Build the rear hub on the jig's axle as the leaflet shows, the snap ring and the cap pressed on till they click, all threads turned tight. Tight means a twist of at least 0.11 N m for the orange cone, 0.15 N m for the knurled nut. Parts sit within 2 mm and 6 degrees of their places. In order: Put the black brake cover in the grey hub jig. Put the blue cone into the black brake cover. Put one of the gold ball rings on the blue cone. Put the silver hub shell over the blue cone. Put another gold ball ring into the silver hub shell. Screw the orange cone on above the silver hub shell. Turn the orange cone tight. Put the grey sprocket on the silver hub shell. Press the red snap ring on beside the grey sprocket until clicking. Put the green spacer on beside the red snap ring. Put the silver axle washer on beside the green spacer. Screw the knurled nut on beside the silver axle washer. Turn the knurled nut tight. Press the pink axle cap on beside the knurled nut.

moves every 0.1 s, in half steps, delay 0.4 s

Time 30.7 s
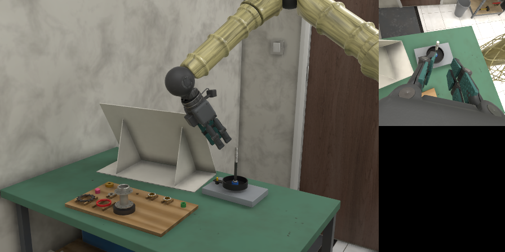C516 R523601573552582525542500409037e579489607

R435596513500560502500
R437590517498552502500
R447574514498536502500
R457556513500520502500
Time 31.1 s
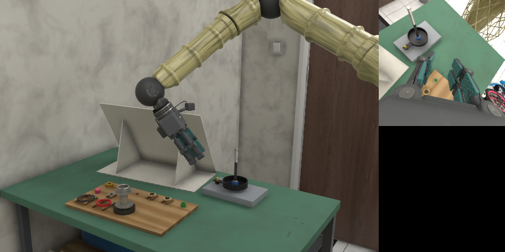C516 R503612560557582492486500401042e563498600

R471534509
R486516504
R496506500
hold
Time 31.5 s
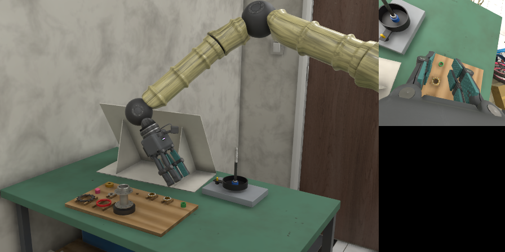C516 R489630563551581472451500413042e555512600

hold
hold
hold
R500516500e498516504
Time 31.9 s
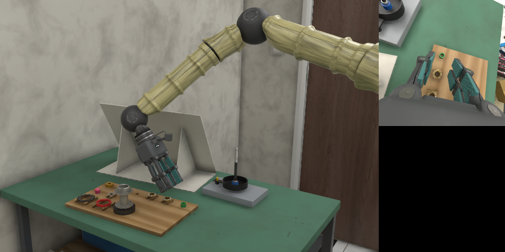C516 R485635565549582470448500414042e552516599

R500532502
R500534502
R500526500
R502518498
R502510498
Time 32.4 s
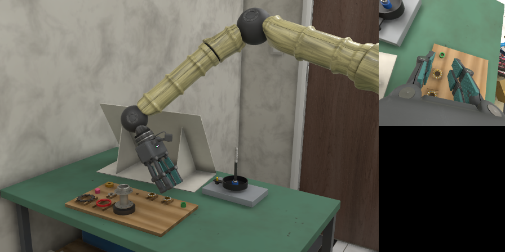C516 R485636565549582470448500414042e552517599

R500504498
hold
R500500498500502500480
hold
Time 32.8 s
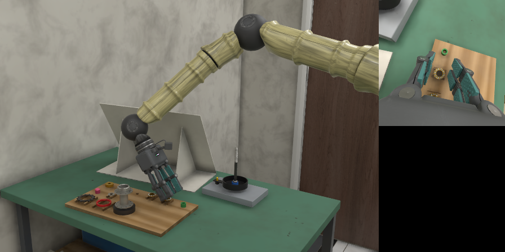C516 R485642565549582470448500414042e550521598

hold
hold
hold
hold
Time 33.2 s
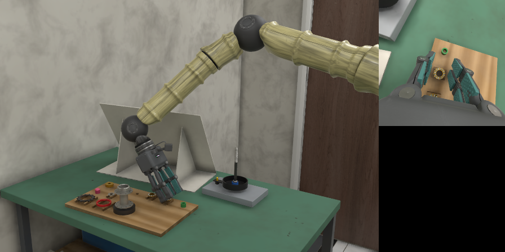C516 R485644565549582470448500415040e550522598

R500490500
R502482500500498500500
R510468499500494500500
R524456499500486500500
R546448501500470500500e525458511
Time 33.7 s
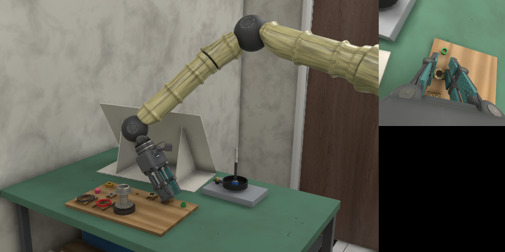C516 R485643565549582470448500415026e550522598

R569444504502454500500e534446512
R585444507502442500500e538440512
R593444506500436498500e542438512
R595446506500434498500e545440511
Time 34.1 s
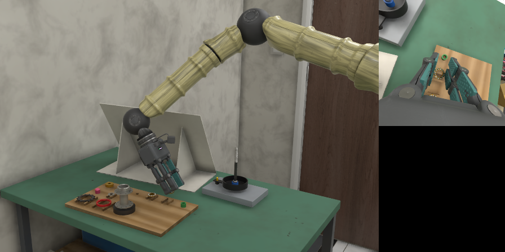C516 R489636565551582474455499411026e553517599

R595446508502432498500e552442514
R594446510502432498500e556444516
R588444516502432498500e562446519
R578440530502434498500
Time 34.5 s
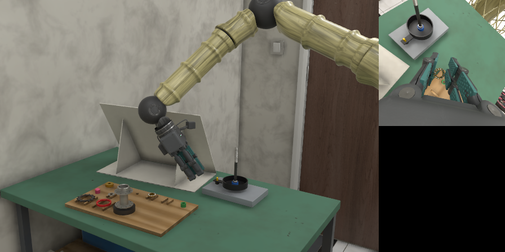C516 R507624566557582498497499400026e562504602

R563440545502438498500
R551452561500448498500e587476541
R542466568502460498500e586494547
R533484563502478500500
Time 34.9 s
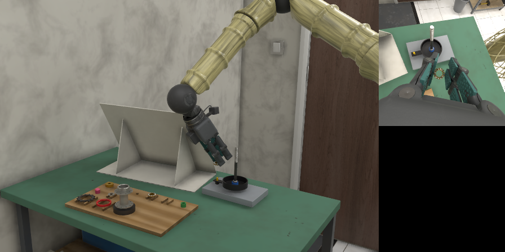C516 R527612569550582526546500411026e575492606

R526498551502490500500
R518504532
R508504515
R503500506
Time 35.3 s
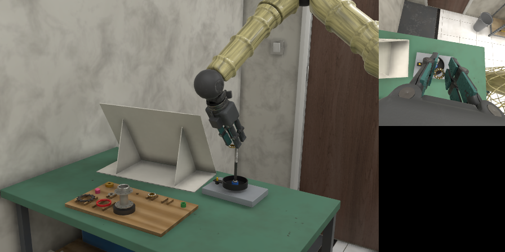C516 R537603580539582541572500431026e594486615

hold
hold
hold
R500500498
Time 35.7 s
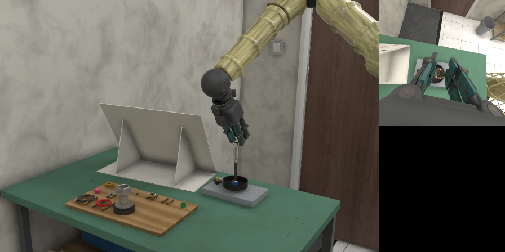C516 R541604588538582543575500434026e601488619

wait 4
R500504500
R498508500
R498508498
R500506498e496508504
R500506498
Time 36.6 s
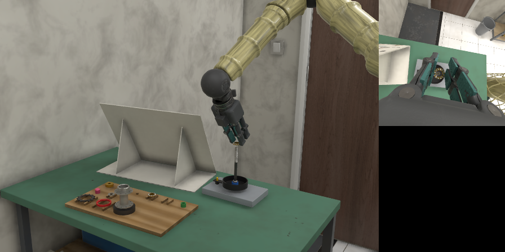C516 R541604589538582543575500434026e601488619

R500510500
R500516500
R502524498
R502534498e484516500
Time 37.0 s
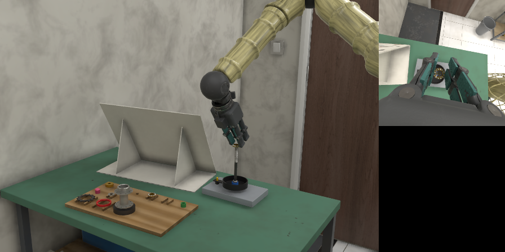C516 R541605589538582543575500434026e600488619

R500540498e480522502
R500544500
R500544500
R500544498
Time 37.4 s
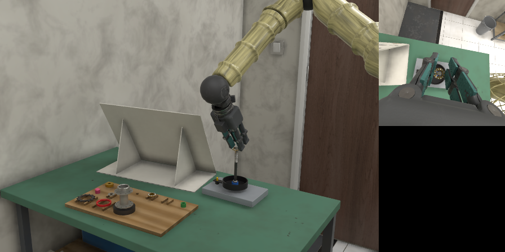C516 R541608589538582543575500434026e598490619

R502542498e480520500
R502544498e480526502
R500544500e478524500
R498542498e478522498
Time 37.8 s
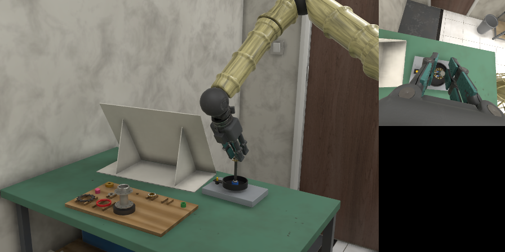C516 R541619589538582543575500434026e593494619

R500540498
R502530498
R500518498
R500510498
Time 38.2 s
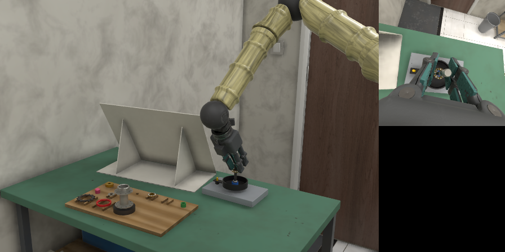C516 R541629589538582543575500434026e587499618

R500504498
hold
hold
R502500500500500500510
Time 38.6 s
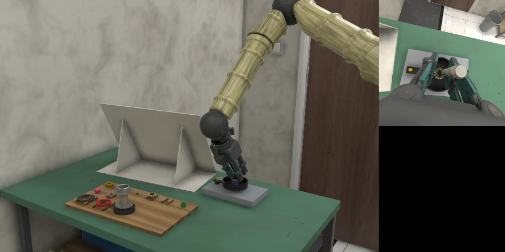C516 R541636589538582543575500434026e583502617

hold
hold
R500498498
hold
hold
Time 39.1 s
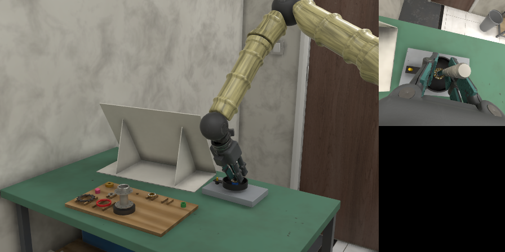C516 R541637589538582543575500434027e583502617

hold
R500486500
R500468500e519488506
R500440498e535476508
R502418498e545464507
R502404498e553458506
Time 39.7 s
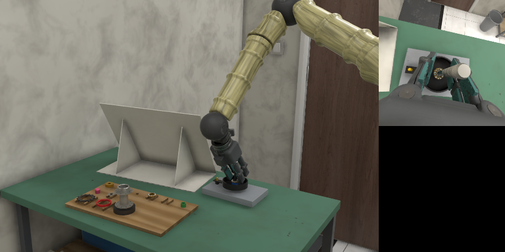C516 R541637589538582543575500434036e583502617

R500400498e551456502
R493406491500500500500e542460497
R483418478496498500500e525466493
R465448454492498505500e494476483
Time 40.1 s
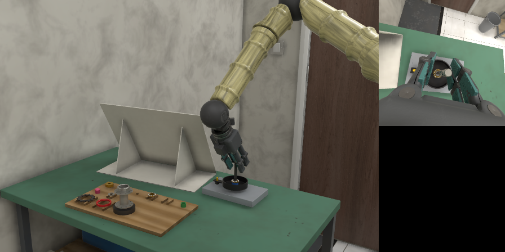C516 R541625589537582543575500434036e590497619

R442476432489496509500e463486474
R426504416485494512500e440498468
R416516411483494512518e432504465
R407522422481494514500e432512467
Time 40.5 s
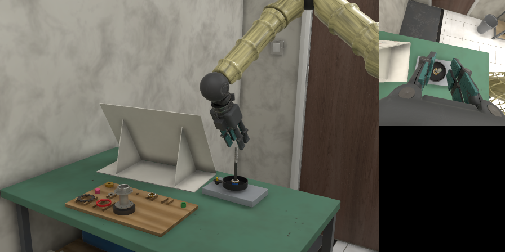C516 R539605586536583542576500435036e600489619

R398522437479494514500e439520475
R388524454479494514500e443526478
R377526465480494516500e446534482
R372526472480494516500e448538482
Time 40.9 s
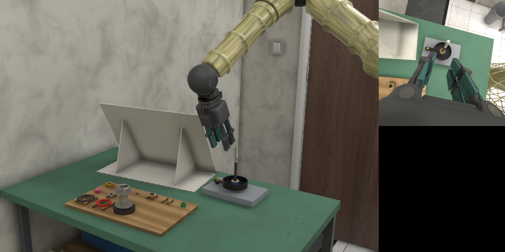C516 R524603570528590535578500437039e588487612

R372524474479492514500e448542482
R372524472479492514500e445546480
R374526472480494516500e445546478
R381528475481494514500e447548476
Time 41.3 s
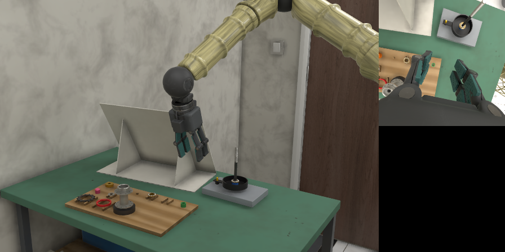C516 R500608560517596523581500441054e575492606

R393530478483496512500e449550473
R414532483489496509500e457544475
R436532487495498507500e465536478
R461524492496500504500e476524485
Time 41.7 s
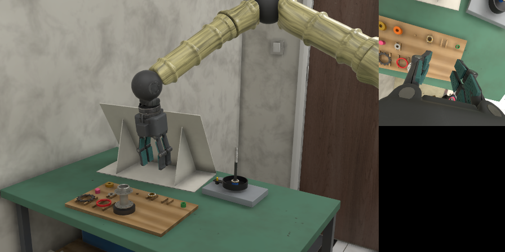C516 R472613554507599509584499445054e562501601

R479514496498500504500
R494506499
hold
hold
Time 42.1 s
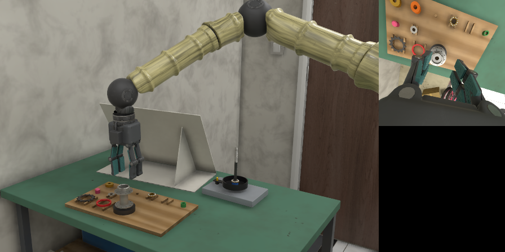C516 R453620551502600501585499448054e551511595

R500500500
hold
hold
hold
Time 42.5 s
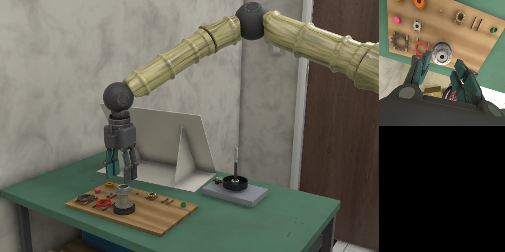C516 R450622550500600500585500448054e550512594

R502518504
R505534510
R505536510
R502526504
R502518500
R500512498
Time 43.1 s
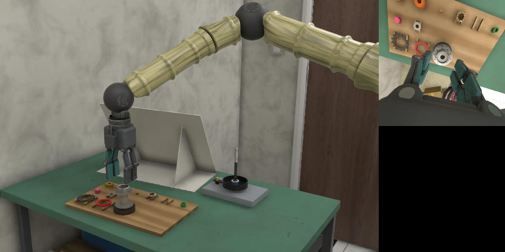C516 R450623551500600500585500448054e549513594

R500506500
hold
R502498500500500500474
R500498498
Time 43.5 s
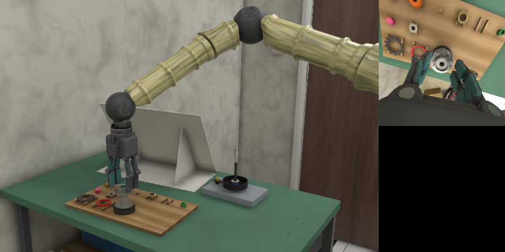C516 R451630552500600500585500448054e549515594

hold
hold
hold
hold
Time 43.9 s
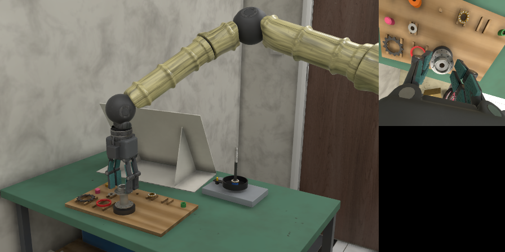C516 R451631552500600500585500448053e548516594

R502492498
R504482500e507496507
R510464503500498500500e516488514
R525452507500496500500e529476523
R550442513500494500500e548464537
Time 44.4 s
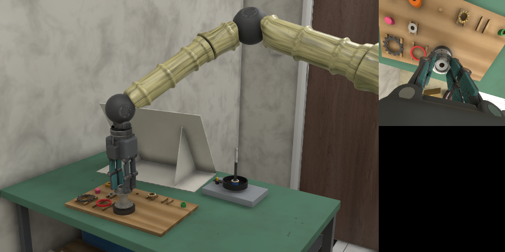C516 R451631552500600500585500448034e548516594

R575438520500490500500e566462551
R594438528500486500500e583464563
R606440533500486498500e596468570
R610440532500486498500e602478571
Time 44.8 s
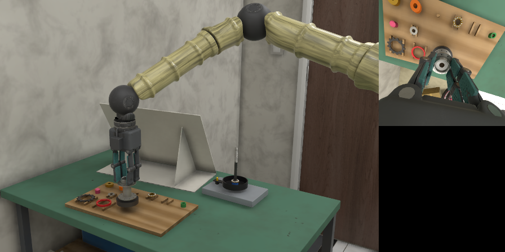C516 R455623554500600500586500449034e552513597

R608440532500484498500e606488569
R610440532502484498500e610498566
R612440534502484498500e616508566
R612440534500484498500e618520563
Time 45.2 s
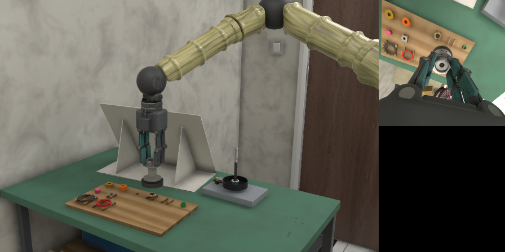C516 R475610559499600500591501458034e570505610

R610442532500486498500e617536560
R608446532500486498500e615556556
R608454532502488498500e612574552
R602472531502492498500
